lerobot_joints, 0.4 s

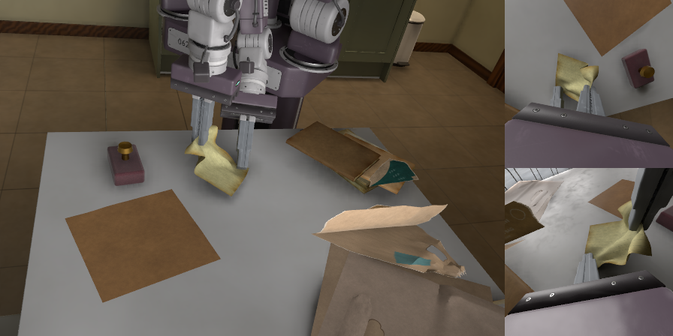R joints -62 46 113 47 -32 159, 396 218 18, 65 38 -66, 51 -86 1, 0. L joints -5 31 95 0 54 18, 456 151 82, -1 -1 -100, 22 -98 0, 2. Torso joints 511. Camera 1051 521 559, -73 -31 -61, -49 86 16
{"right_j1.pos": -61.6, "right_j2.pos": 45.7, "right_j3.pos": 113.4, "right_j4.pos": 47.3, "right_j5.pos": -32.1, "right_j6.pos": 159.1, "right_grip.pos": 0, "left_j1.pos": -5.2, "left_j2.pos": 31.4, "left_j3.pos": 94.8, "left_j4.pos": 0.4, "left_j5.pos": 54.2, "left_j6.pos": 17.7, "left_grip.pos": 2, "t1.pos": 511.3}

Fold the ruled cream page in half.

{"right_j1.pos": -61.5, "right_j2.pos": 46.0, "right_j3.pos": 113.1, "right_j4.pos": 46.9, "right_j5.pos": -31.5, "right_j6.pos": 159.4, "right_grip.pos": 0, "left_j1.pos": -12.9, "left_j2.pos": 35.7, "left_j3.pos": 88.3, "left_j4.pos": -10.4, "left_j5.pos": 60.9, "left_j6.pos": 31.0, "left_grip.pos": 0, "t1.pos": 511.2}
